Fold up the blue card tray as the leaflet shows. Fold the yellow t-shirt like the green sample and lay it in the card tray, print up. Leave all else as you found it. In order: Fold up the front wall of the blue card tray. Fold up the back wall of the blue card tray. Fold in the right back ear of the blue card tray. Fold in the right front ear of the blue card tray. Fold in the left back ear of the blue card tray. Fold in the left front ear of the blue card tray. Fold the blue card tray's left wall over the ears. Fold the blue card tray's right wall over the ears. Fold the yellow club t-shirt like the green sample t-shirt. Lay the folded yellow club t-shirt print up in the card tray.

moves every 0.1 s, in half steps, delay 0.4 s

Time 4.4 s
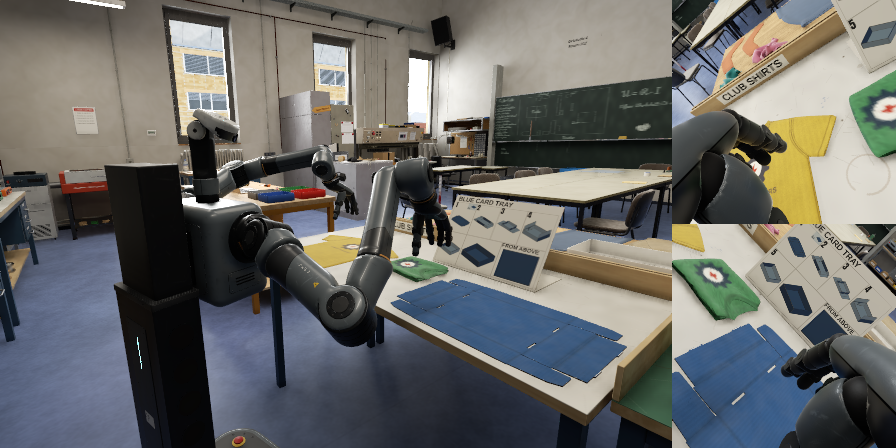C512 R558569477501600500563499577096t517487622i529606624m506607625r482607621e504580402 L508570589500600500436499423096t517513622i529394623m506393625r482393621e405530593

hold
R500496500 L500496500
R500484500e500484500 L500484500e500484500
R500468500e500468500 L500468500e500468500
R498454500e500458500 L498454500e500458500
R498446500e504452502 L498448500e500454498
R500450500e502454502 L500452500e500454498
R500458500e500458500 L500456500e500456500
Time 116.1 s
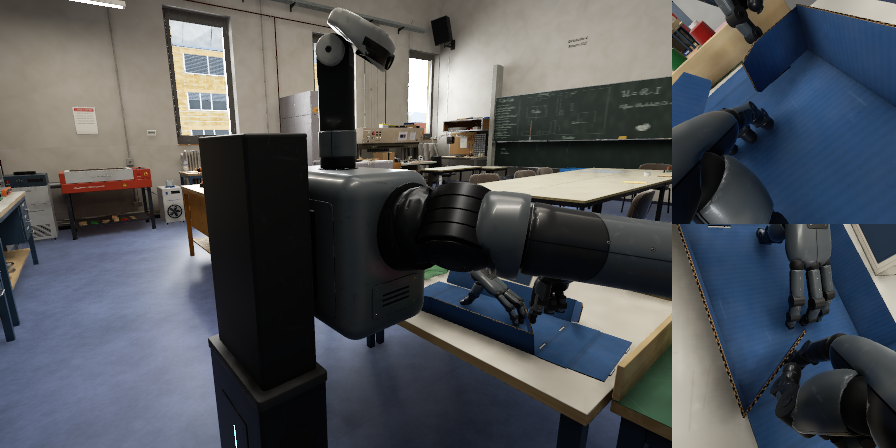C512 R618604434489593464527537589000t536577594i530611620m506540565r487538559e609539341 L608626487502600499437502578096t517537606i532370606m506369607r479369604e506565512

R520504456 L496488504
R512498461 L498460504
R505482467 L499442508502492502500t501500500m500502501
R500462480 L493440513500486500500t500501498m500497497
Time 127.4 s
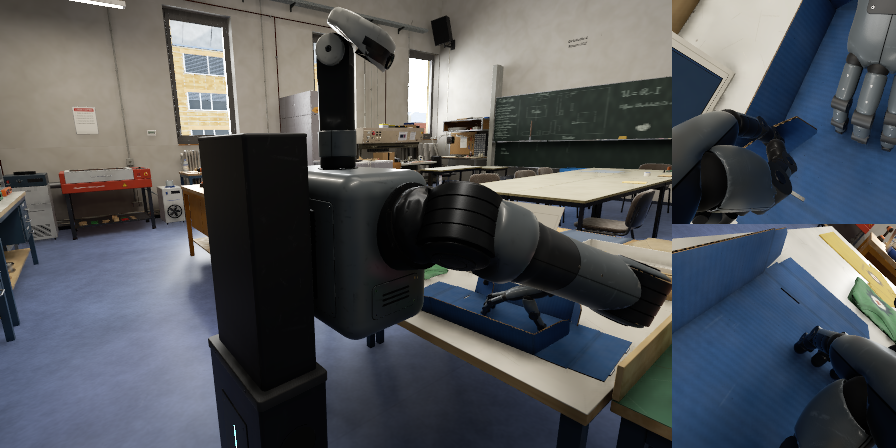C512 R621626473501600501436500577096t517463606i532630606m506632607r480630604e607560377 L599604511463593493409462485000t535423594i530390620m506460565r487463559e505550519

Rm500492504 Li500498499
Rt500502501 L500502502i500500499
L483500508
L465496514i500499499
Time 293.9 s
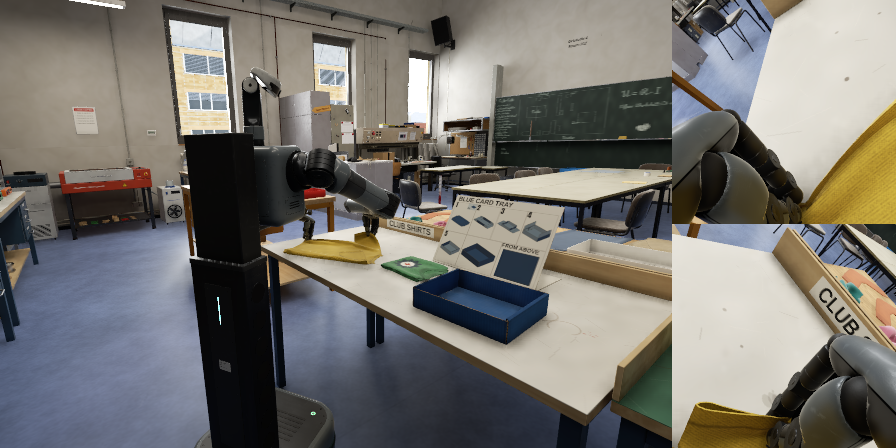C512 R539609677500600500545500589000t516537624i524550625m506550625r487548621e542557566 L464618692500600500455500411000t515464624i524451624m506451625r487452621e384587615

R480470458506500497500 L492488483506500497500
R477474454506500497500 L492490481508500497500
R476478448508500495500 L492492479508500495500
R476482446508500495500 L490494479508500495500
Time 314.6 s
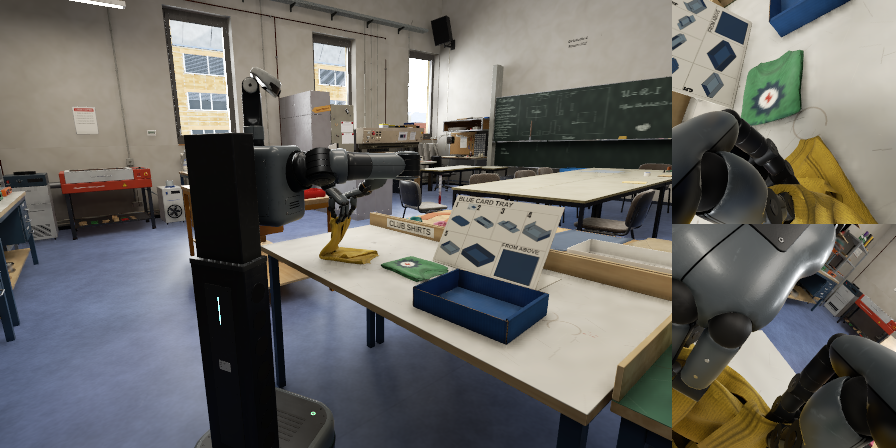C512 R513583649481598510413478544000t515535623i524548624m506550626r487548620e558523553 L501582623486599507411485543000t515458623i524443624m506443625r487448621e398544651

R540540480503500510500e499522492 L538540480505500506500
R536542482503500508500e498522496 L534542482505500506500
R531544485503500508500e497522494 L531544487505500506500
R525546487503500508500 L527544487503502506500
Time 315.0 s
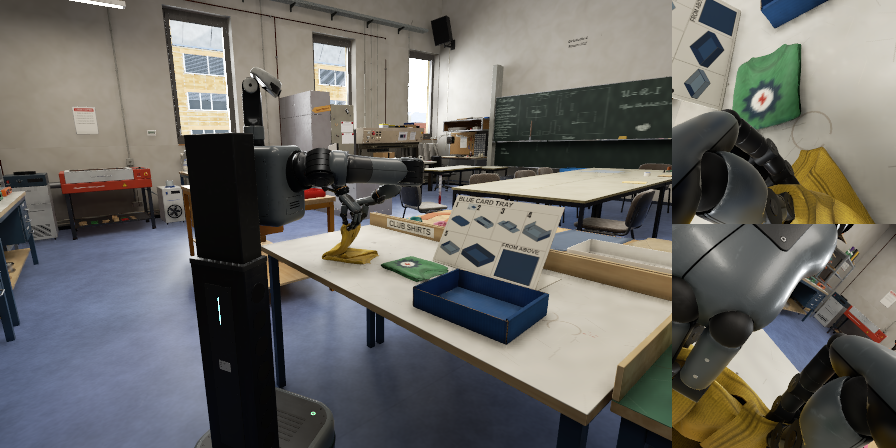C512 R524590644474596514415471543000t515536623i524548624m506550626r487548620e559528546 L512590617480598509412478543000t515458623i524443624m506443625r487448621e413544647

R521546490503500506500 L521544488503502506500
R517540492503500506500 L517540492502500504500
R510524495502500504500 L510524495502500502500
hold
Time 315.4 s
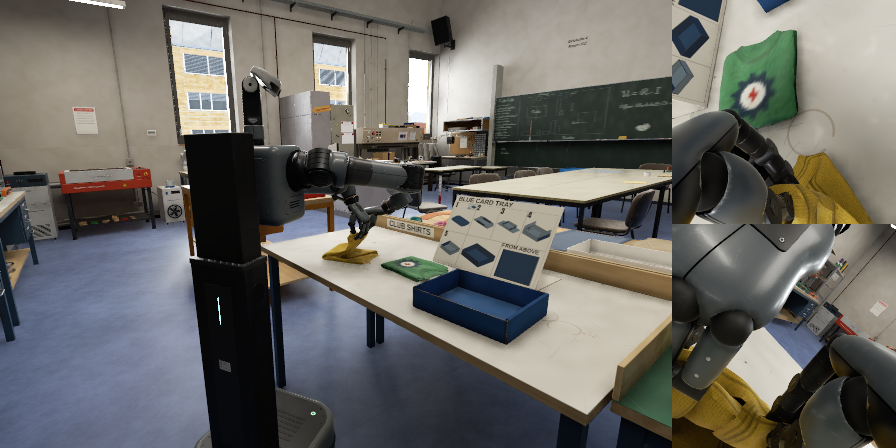C512 R530598640469594516416465542000t515536623i524548624m506550626r487548620e559532544 L518598614476596512414473542000t515458623i524443624m506443625r487448621e423545642

hold
hold
R500500500
hold
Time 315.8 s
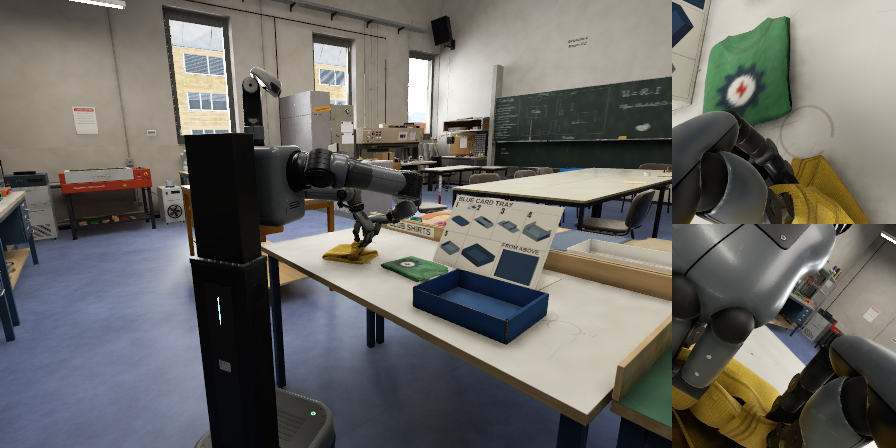C512 R534606638465592517418461541000t515536623i524548624m506550626r487548620e558538544 L522606612472595514415469543000t515458623i524443624m506443625r487448621e428547638

hold
R504516496502500504500 L502518498502500504500
R507534493505500506500 L505534493503500506500
R509540493503500506500 L507538493
R508536495 L508536495500500502500
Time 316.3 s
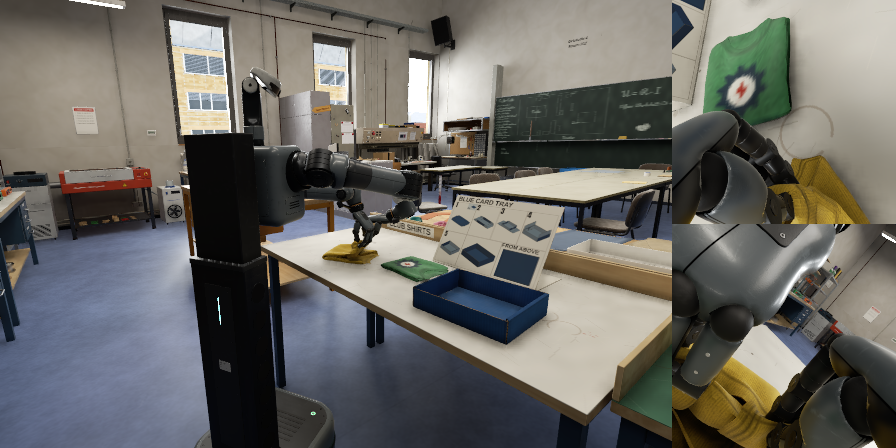C512 R534606639465592517418461541000t515536623i524548624m506550626r487548620e558538544 L522606612473595514415469543000t515458623i524443624m506443625r487448621e428547638

R504532498 L504534498
R502528500 L500530498
R500516500e497502508 L500516500
L500504500
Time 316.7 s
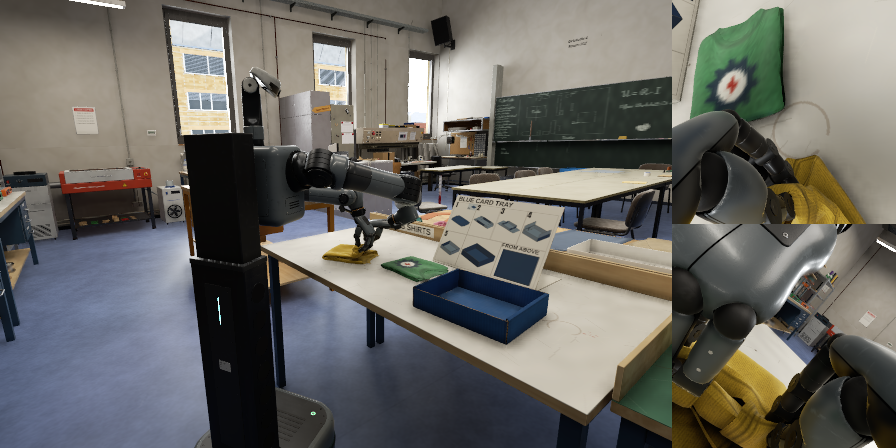C512 R535612637462591519419458540000t515536623i524549624m506550626r487548620e556542545 L523611611470594515416466542000t515458623i524443624m506443625r487448621e431549635

R500500500 L500500500
hold
hold
hold
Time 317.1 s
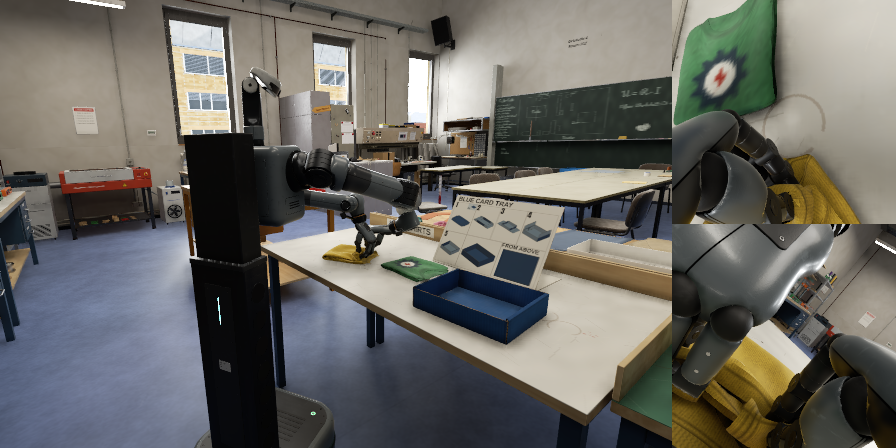C512 R536617637462591519419458540000t515536623i524549624m506550626r487548620e555545547 L523617611470594515416466542000t515458623i524443624m506443625r487448621e432551633

L498500500
R500500502 L498500502
hold
hold
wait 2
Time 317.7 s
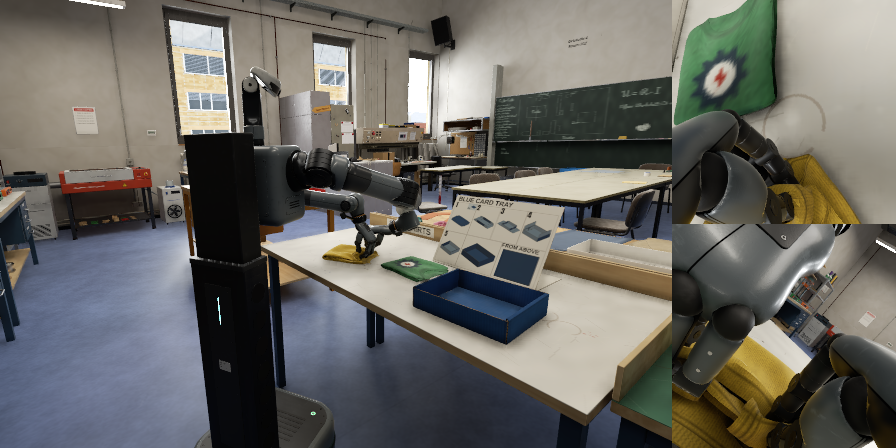C512 R536617637462591519419458540000t515536623i524549624m506550626r487548620e555545547 L523617611470594515416466542000t515458623i524443624m506443625r487448621e431551633

R502500498t507534483i498481490m500490493r500503501 L502500498t507469483i499516492m500510495r500498500
R506500497t504513495i500501499m500507499r499510501 L506500495t503492495i500501498m500496499r499487501
R508500495t502487501i502523502m500521501r498527502 L508500495t502520501i502483501m500486500r498476501
R508500495t502476501i502527501m500528500r497530501 L510500495t502531501i502477501m500481500r498474500
R510498495t501470501i503530499m500524499r498520499e499508494 L510498495t501533501i502477501m500482500
R510498497t500484499i501515498m500513498r499509498e497512490 L508496495t500517500i501489500m500488500e510490497
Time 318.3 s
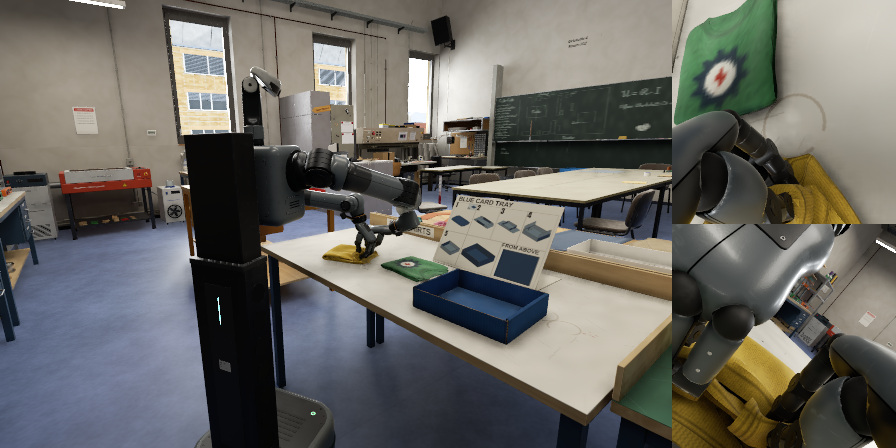C512 R536617637462591519419458540000t515536623i524549625m506550625r487549621e555545547 L524617611470594515416466542000t515458623i524443624m506443624r487447621e431551633

R510498495t500495500r500503499 L508496497t500505500i500497500
R510496495i500499500m500501500r500502500 L510496495t500499500i500501500
R512492495 L513492493
R514488495t500501500 L515488492
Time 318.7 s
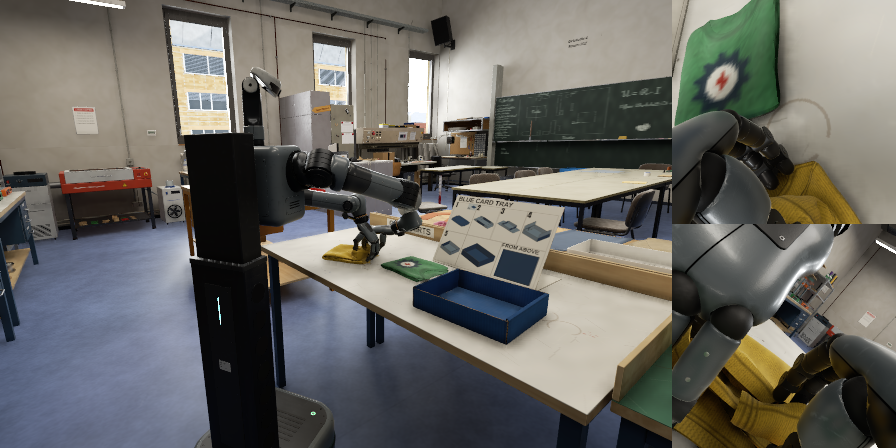C512 R538617636462591519419458540049t517514624i526579625m506579625r485579622e555545546 L526617610470594515416466542049t517487624i527419625m506423624r484420622e433551632

R515484492498500496500 L513484493500500496500
R513480493495500490500 L513480491497500492500
R509474493492500485500 L511474491495500488500
R508468495492500479500 L507470493492500485500
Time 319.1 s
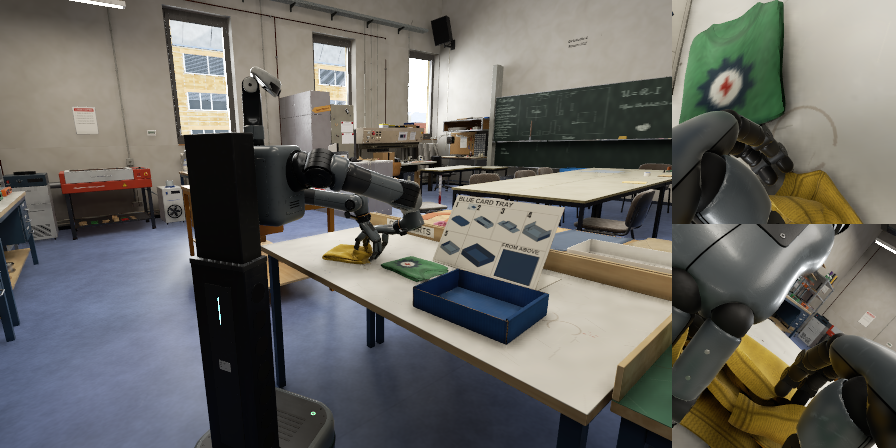C512 R541616635462591519419458540053t517512624i527581625m506581625r484581621e555546545 L528616609470594515416466542052t517488623i527419625m506419624r484419621e436549631

R504466498490500477500 L501466494490500481500
R498466500487500475500 L496466496490500479500
R492468503485500473500 L490470499490500479500
R488470505487500473500 L486472501490500481500
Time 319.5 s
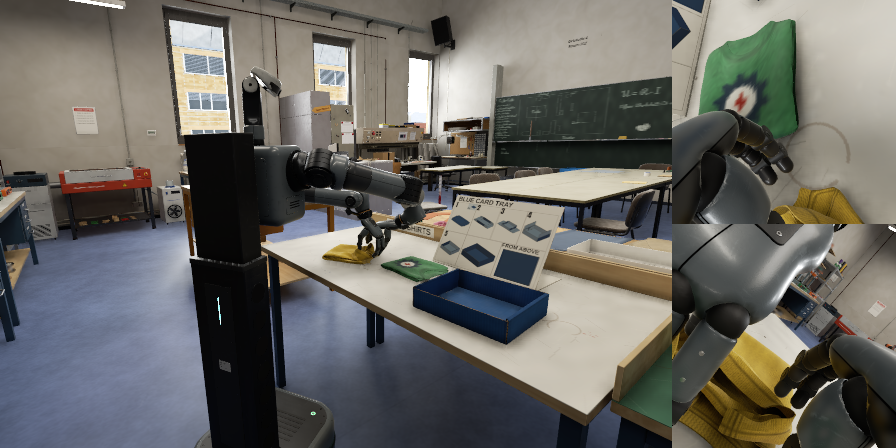C512 R544611633470594515416466542052t517513624i527580625m506581625r484581621e557542543 L531611606476596512414473543052t517488623i527419625m506419624r484419621e436549631

R486478505487500475500 L486480501490500483500
R488484505490500479500 L488486501492500485500
R494492503495500488500e501482510 L492494501495500490500
hold
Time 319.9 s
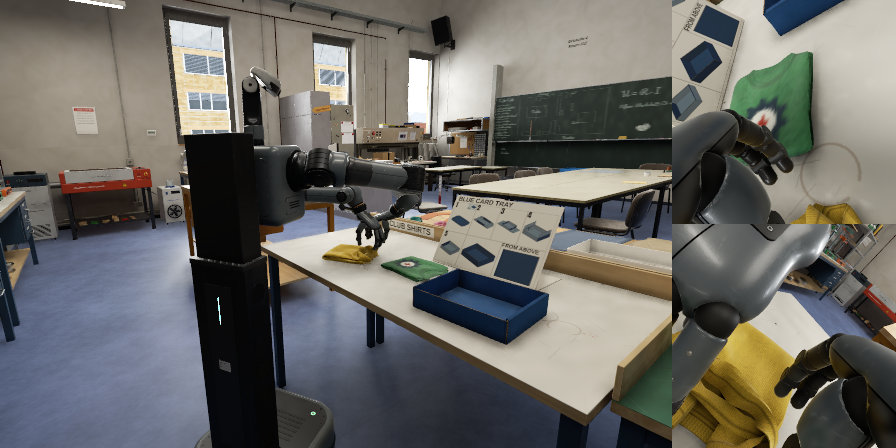C512 R544604633488599506411486545052t517513624i527580625m506581625r484581621e559533541 L530604606491599505411490545052t517488623i527419625m506419624r484419621e428551636

R500500500
L502500500
hold
hold
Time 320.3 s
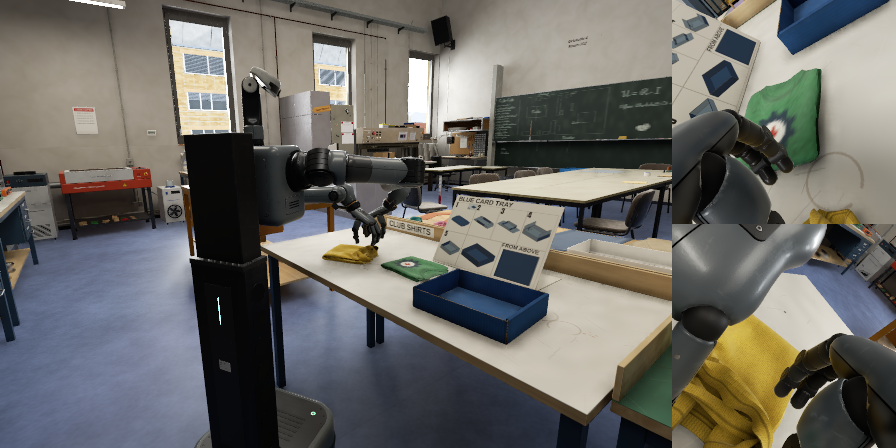C512 R542602634500600500411500545052t517513624i527580625m506581625r484581621e559528543 L528601606500600500411500545052t517488623i527419625m506419624r484419621e420554639

R471502513498500498500 L471502515500500498500
R444504526 L445504528498500496500
R431506533500500496500 L432506537
R431504535 L430506538498500496500
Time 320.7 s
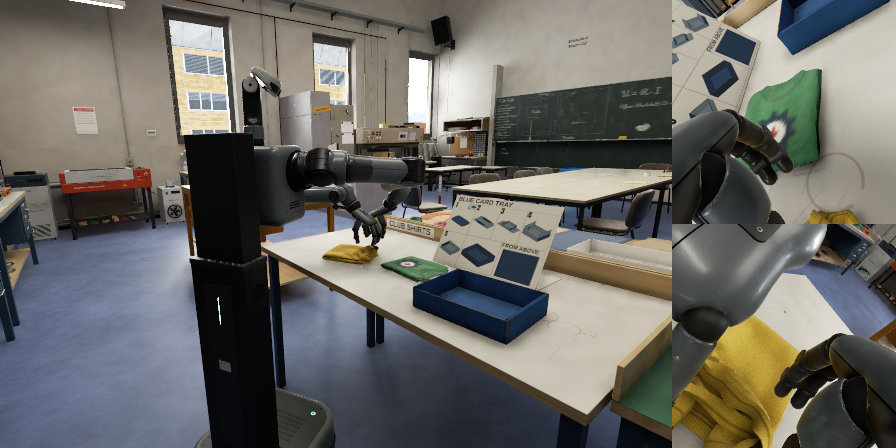C512 R542602634500600500411500545052t517513624i527580625m506581625r484581621e559527543 L529601606500600500411500545052t517488623i527419625m506419624r484419621e421554639

R435506533500500498500 L433508535
R437506531e488506543 L435508533498500498500
R437506531500500498500 L435508533498500498500
R435506533500500496500 L433506535498500498500e427490510
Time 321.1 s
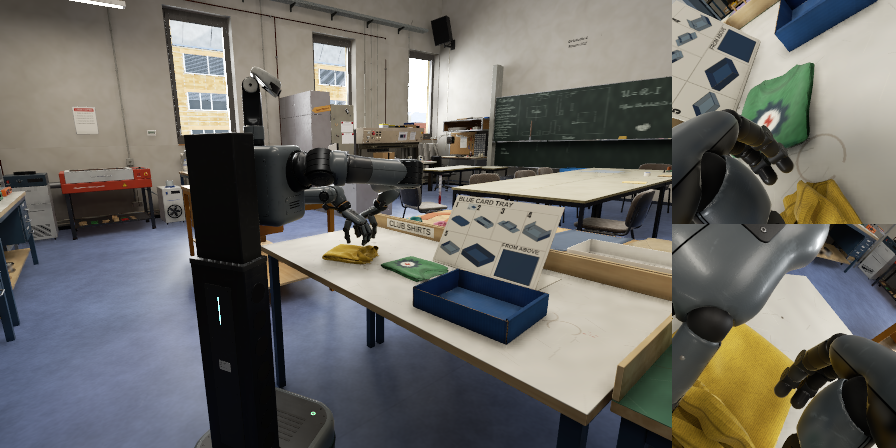C512 R531603640502600499411502545052t517513624i527580625m506581625r484581621e559529547 L518602612502600499411503545052t517488623i527419625m506419624r484419621e410556643

R431506533 L433506535498500498500e428486507
R433506533500500498500 L433508535498500498500
R435506531500500498500 L435508535498502496500
R441506528500500498500 L439506533
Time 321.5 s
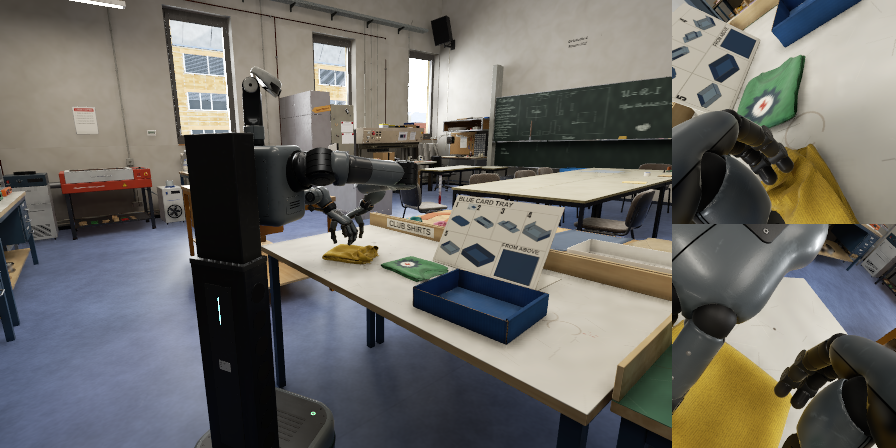C512 R518604647503600499411503545052t517513624i527580625m506581625r484581621e556531555 L504604619505600498411505544052t517488623i527419625m506419624r484419621e394557645

R462502518 L462504520
L487500507
R502500500500500500500 L500500500
hold
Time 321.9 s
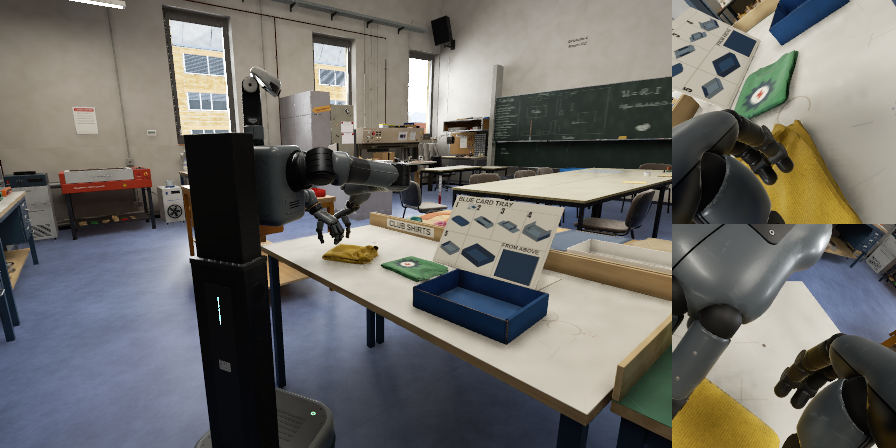C512 R503606654504600498411505545052t517513624i527580625m506581625r484581621e552533565 L490605627508600497411509545052t517488623i527419625m506419624r484419621e378554646

hold
R500520500 L500520498
R502540500 L500542496
R504550500 L501552494
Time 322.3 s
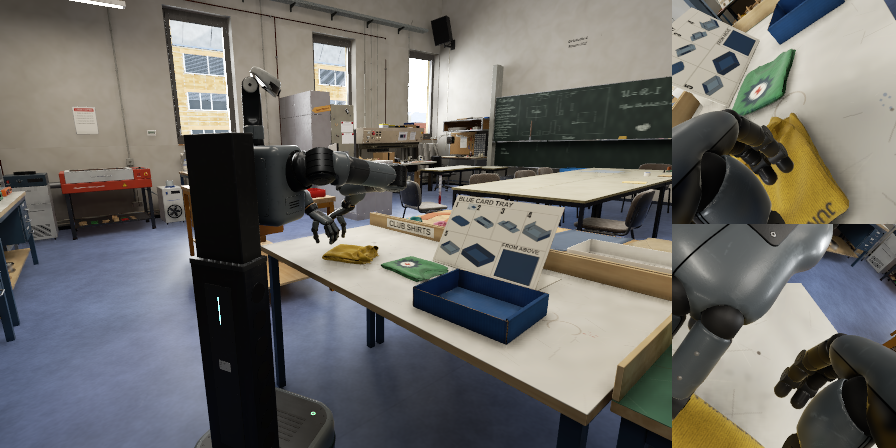C512 R500606656505600498411505545052t517513624i527580625m506581625r484581621e550534569 L486606629508600497411509545052t517488623i527419625m506419624r484419621e373553646

R504548502e492516505 L501548494
R502534500 L500534496
R500518500 L500518498
R500512500 L500512500
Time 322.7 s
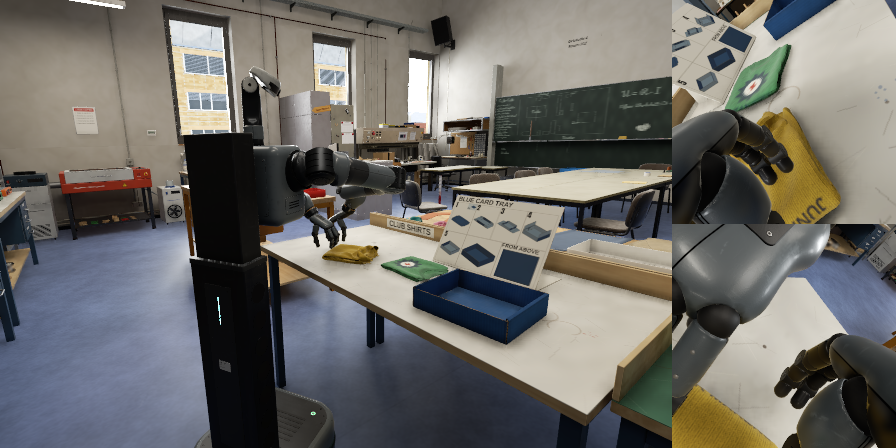C512 R501611655505600497411506545052t517513624i527580625m506581625r484581621e549536569 L486611628508600496411508545052t517488623i527419625m506419624r484419621e373555645

R500514500 L500514500
R500514500 L500514500
R500512500 L500512500
R500512500 L498512500
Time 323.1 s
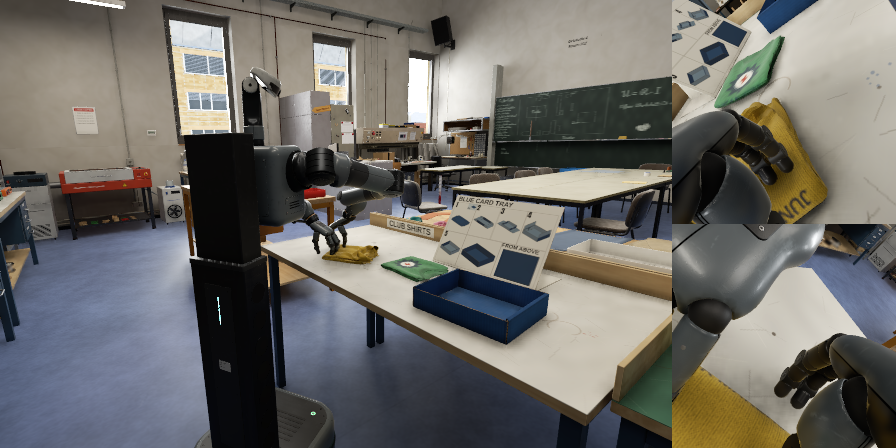C512 R501618656505600498411506544052t517513624i527580625m506581625r484581621e548539570 L487618628508600496411508545052t517488623i527419625m506419624r484419621e374558643

R498512500 L498514500
R500510498 L500512500
hold
Rt500501500 Lm500499501
